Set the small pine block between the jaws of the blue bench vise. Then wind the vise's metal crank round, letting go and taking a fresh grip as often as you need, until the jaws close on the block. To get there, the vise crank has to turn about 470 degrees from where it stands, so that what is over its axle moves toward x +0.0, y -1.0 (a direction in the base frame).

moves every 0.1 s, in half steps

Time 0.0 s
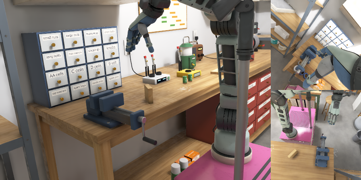C515 R505524448501600500429500571081t513490603i518589604m503590605r489590602l476588586e595508503

R502498500
hold
Ri501500500r500491501l500498501
Rm501500500r500464495l502480506
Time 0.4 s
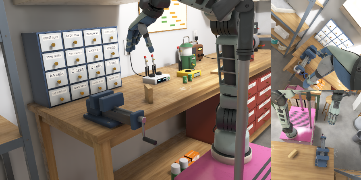C515 R505524448501600500429500571081t513490603i518589604m503590605r489588602l476587586e595508503

Ri502500500m502500500r502446473l505455497
Rr502457456l506449473
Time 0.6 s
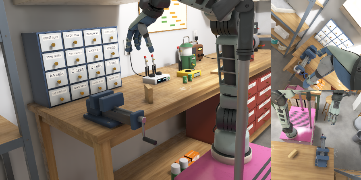C515 R505524448501600500429500571081t513490603i519589604m504590605r490553596l478565591e595508503

Rl503468461
Rl502490471
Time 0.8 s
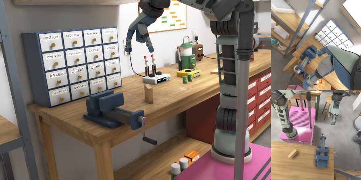C515 R505524448501600500429500571081t513490603i520589604m505590605r491533563l482532565e595508503

Rl500500486
Rt500501500i500499500m500499500r500501496l501500495
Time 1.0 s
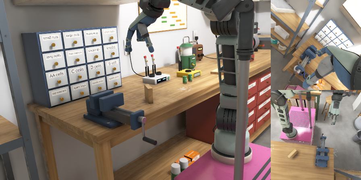C515 R505524448501600500429500571081t513489603i520589604m505590605r491533560l482533554e595508503

R504502512500496500500t500509501i500488501m500491500
R505510530500490500500t500512501i500485501m500488500
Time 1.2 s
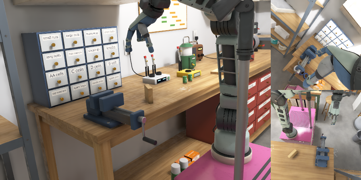C515 R505524449501600500429500570081t513492604i520585605m505587605r491534557l482533551e595508504

R506516550500486500500t500515501i500487500m500488500r500500499
R509520565500482500500t500513500i500489500m500488500
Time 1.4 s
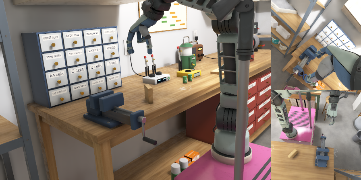C515 R506526454501600500425500566063t513501605i520574605m505578605r491534556l482533550e598507510

R509524580500478500500t500506500i500495500m500489500
R511528591500476502500t500505500i500496500m500495500
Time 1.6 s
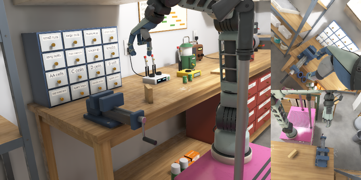C515 R506528460501600500421500561052t513507605i520570605m505573605r491534556l482533550e604505518

R511530593500478502500t500502500i500499500m500500499
R511530593500478500500t500512499i500494500m500497499r500500498l500500499
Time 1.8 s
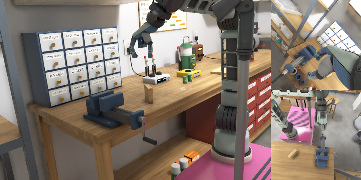C515 R508533473500600500415500552047t513509605i520568605m505570605r491534556l482533550e610505528

R509530594500478500500t500502500i500499500m500498500r500500499
R509530594500478500500t500510499i500495500m500493500r500500499e547510578
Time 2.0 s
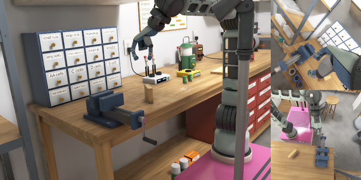C515 R508536481500600500412500547041t513514604i520566605m505568605r491534555l482533550e616505536

R511532593500478500500t500496500i500502500m500500501r500500501e543514578
R511532593500478500500l500500501e545516576
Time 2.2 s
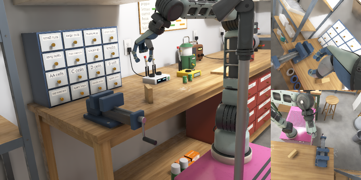C515 R509540494500600500407500537036t513517604i520565605m505565605r491534555l482533550e621507545

R509532594500478500500e544520570
R509534592500478500500m500501500e539522569
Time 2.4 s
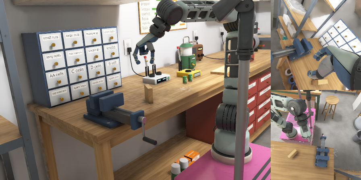C515 R510544505500600500404500529043t513512604i520567605m505567606r491534556l482533550e625509553

R509536594500478500500e538526571
R509536592500478500500e533528570
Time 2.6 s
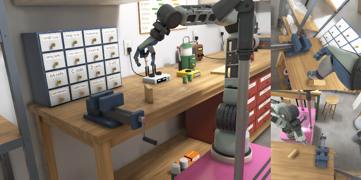C515 R511548515501600500402501520044t513511604i520567605m505568605r491534556l482533550e630512561

R508538588500478502500e530532570
R510542588500478502500e526536573
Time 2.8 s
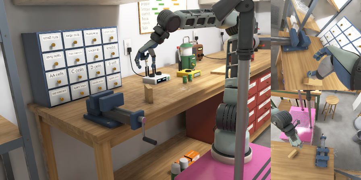C515 R512553526500600500401500512044t513511604i520567605m505568605r491534556l482533550e633515569

R510548586502478500500e522538573
R507552584502478500500e518542574
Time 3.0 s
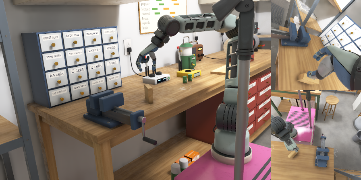C515 R513558535500600500400500503044t513511604i520567605m505568605r491534556l482533550e636520577

R508554574500478500500e514544573
R508556560500480500500e509544567
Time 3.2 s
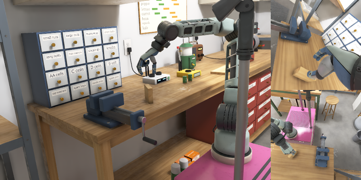C515 R514564544500600500400500495044t513511604i520567605m505568605r491534556l482533550e637525585

R504552540500482500500
R501544520500484500500
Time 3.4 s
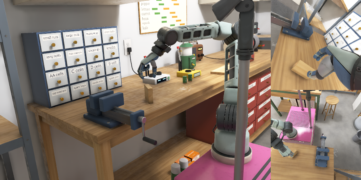C515 R515570549500600500401500487044t513511604i520567605m505568605r491534556l482533550e638529591

R501526506500490500500
R502510500
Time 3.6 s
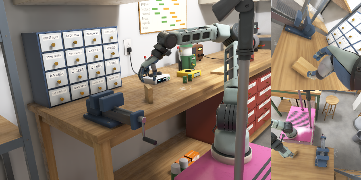C515 R515574550500600499401500483044t513511604i520567605m505568605r491534556l482533550e637531594

R500500498
hold
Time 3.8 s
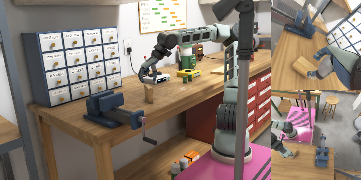C515 R514574550500600499401500483044t513511604i520567605m505568605r491534556l482533550e638531594

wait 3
R501496496
hold
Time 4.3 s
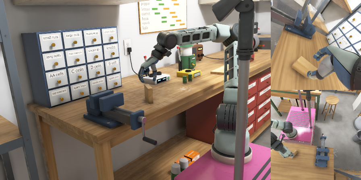C515 R515574550500600499401500483044t513511604i520567605m505568605r491534556l482533550e637531594

hold
R500500498
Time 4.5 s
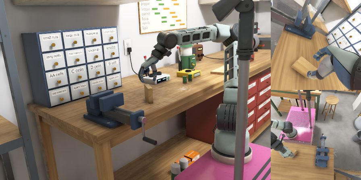C515 R515574550500600499401500483044t513511604i520567605m505568605r491534556l482533550e638531594

R499512496
R499528494502498500500t500501500m500499500
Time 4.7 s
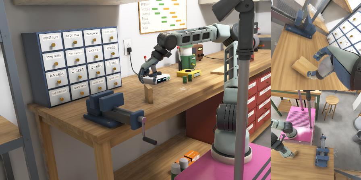C515 R514576550500600500401500483044t513511604i520567605m505568605r491534556l482533550e637531594

R501536494t500508500i500496500m500496499r500500499l500500499e497502505
R501536496500500500500t500504500i500497500m500496500
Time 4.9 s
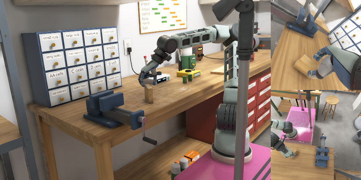C515 R514580549500600500402500482038t513515604i520565605m505565605r491534556l482533550e637531594

R500528498t500505500m500497500
R499520496t501513498i500493499m500493499r500500498l501501499
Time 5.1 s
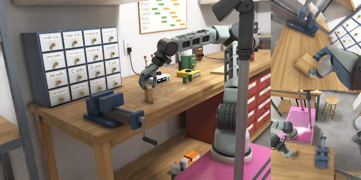C515 R514583549500600500402500482035t513517604i520564605m505563605r492534555l482533550e637530594

Rt500504500i500497500m500498500r500500501l501500500
R502502498t501512497i499492499m500493498r500500499l500500499
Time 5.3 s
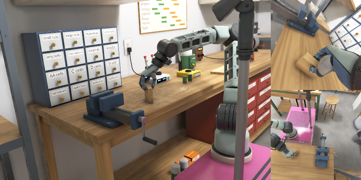C515 R514584549500600500402500483025t513523604i520560605m505560605r492534554l482533549e637530594

Rt499499501i500497501m500497501r500500501l500500501
Rt499500501i500496500m500496501l500500501
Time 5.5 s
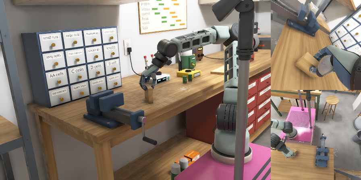C515 R514584549500600500402500483023t513523604i520558606m505558605r492534555l482533549e637530594

Rt500501500i500499500m500499500
Rt501513496i500495498m500496498r500500498l500500498
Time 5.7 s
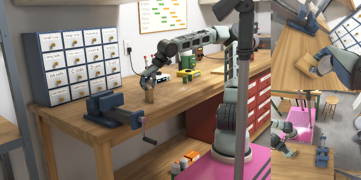C515 R514584549500600500402500483022t513523604i520558605m505558605r492534555l482533550e637530594

Rt503523491i499491497m500492496
Rt503523491i499490497m500490496l501500498
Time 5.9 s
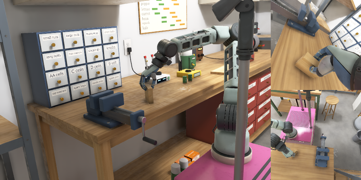C515 R514584549500600500402500483019t513526603i520557605m505558605r492534554l482533548e637530594

Rt503523491i498487496m499488495r500500498l501501498
Rr500500498
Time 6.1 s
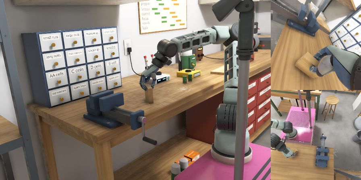C515 R514584549500600500402500483019t513526603i519557605m505557605r492534553l482533547e637530594

Rr500500498l500500498
Rr500500498l500500498
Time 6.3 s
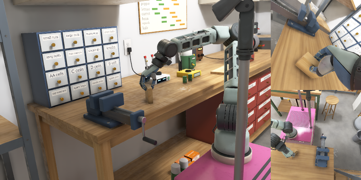C515 R514584549500600500402500483019t514526603i519557605m505557604r492534551l482533546e637530594

hold
R500494498t502523491m500489496r500500498l500501498
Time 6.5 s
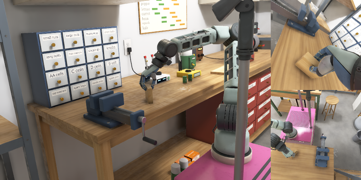C515 R514584549500600500402500483019t514526603i519557605m504557604r492534550l482534545e637530594

R500478498
R500458498r500501498
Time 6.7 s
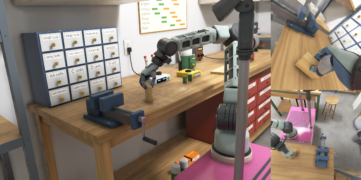C515 R514581549500600500402500483019t514526604i519557605m505557605r492534549l482534544e637530594

R499436494500508500500e502492488
R494420489500516500500e501478469
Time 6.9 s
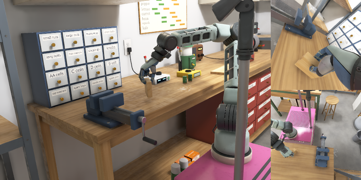C515 R514574549500600500401500487019t514526604i519557605m505557605r492534548l482534544e637530592

R485410480500524500500e493462446
R475408468500528500500r500501499l500501499e484450426
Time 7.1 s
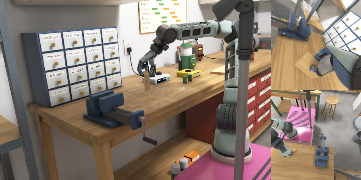C515 R512564547500600499400500496019t514526604i519557605m505557605r492535548l482534544e637526587

R464416453502530500500e470444412
R454430443502530500500e458444405
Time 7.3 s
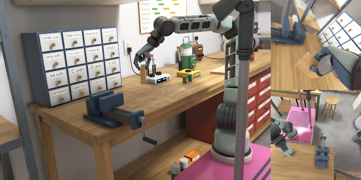C515 R508555541500600500400500508019t514526604i519557605m505557605r492535547l482535543e633519578

R444446432500530500500e447446397
R439460425500530500500e442452394
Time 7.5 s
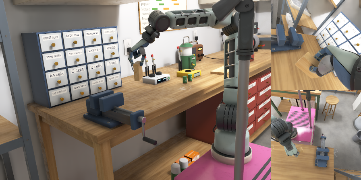C515 R501550534501600500402501519019t514526604i519557605m505557605r492535547l482535543e628513566

R437472421500530502500e438460391
R435480421500532502500e435466387
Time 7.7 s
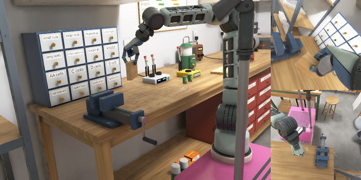C515 R496548527500600500404500528019t514526604i519557605m505557605r492535547l482535543e621509554

R435488421500532500500e431476386
R435496421500530500500
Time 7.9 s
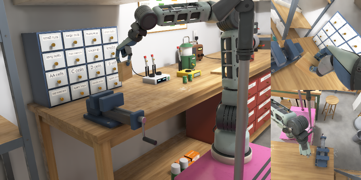C515 R487546517500600500409500542019t514526604i519557605m505557605r492535547l482535543e613506542

R434500419500530500500
R437500421500530500500
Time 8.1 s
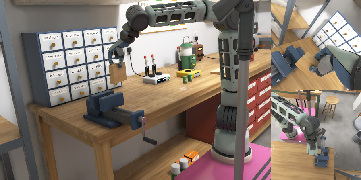C515 R479547508501600500415501552019t514526604i519557605m505557605r492535547l482535543e605505528

R444506430500530502500
R450512439500528502500t501522491r499501499
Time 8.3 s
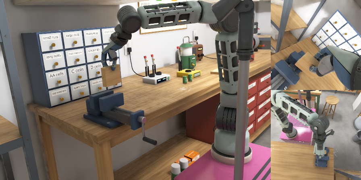C515 R473548501500600500421500562019t514526604i519557605m505557605r492535547l482535543e597506517

R464518455500524500500
R479522473500520500500
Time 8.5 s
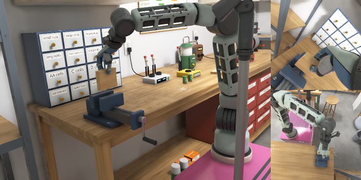C515 R469550496500600500427500568019t513526604i519557605m505557605r491536547l482535543e592508509

R492512489
hold
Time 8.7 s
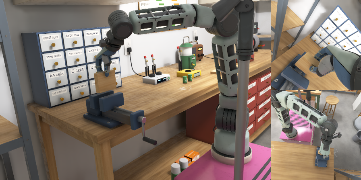C515 R468552495500600500429500570019t513526603i519557605m505557605r491536547l482535543e590508507

R502498502500500500500
R502498500
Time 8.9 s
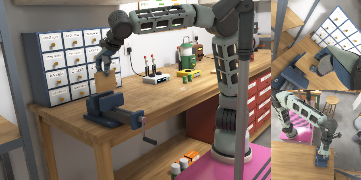C515 R468552495500600500429500571019t513526603i519557605m505557605r491536547l482535543e590508507

R502500500
R499510496500498502500
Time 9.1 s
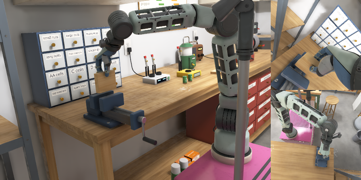C515 R468552495500600500429500570019t513526603i519557605m505557605r491536547l482535543e590508507

R499522492e502502489
R499536494502498500500
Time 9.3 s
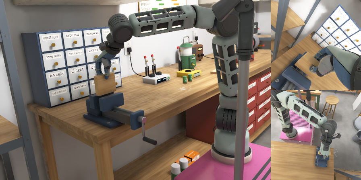C515 R468554495500600500429500570019t513526603i519557605m505557605r491536547l482535543e590508506

R501548496
R502550500
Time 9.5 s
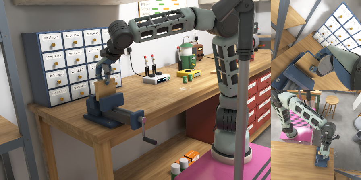C515 R468561494500600501428499570019t513526603i519557605m505557605r491536547l482535543e590509505

R502546498
R502536498
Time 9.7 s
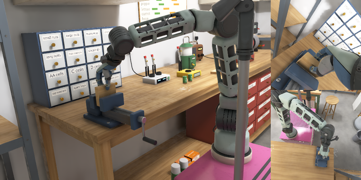C515 R468567494500600501428499570019t513526603i519557605m505557605r491536547l482535543e589509504

R502526500
R502516500
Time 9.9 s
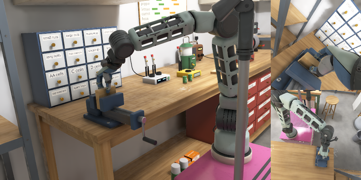C515 R468569494500600501428499569019t513526603i519557605m505557605r491536547l482535543e589509504

R502508500
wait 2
R502498500
hold
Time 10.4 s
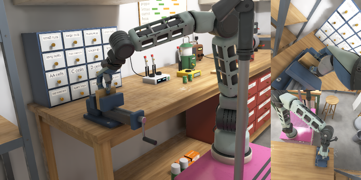C515 R468569494500600501428499570019t513526603i519557605m505557605r491536547l482535543e589509504

hold
Rt501523491i500488497
R502498500
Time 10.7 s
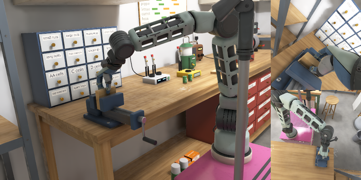C515 R468569494500600501428499570019t513526604i520557605m505557605r491536547l482535543e589509504

hold
hold
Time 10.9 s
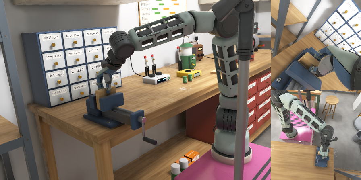C515 R468569494500600501428499570019t512526604i520557605m505557605r491536547l482535543e589509504

hold
Rt501516494i499492498m500492497
Rt500505499i500498500m500497500
Rt500499500i500501500m500501500
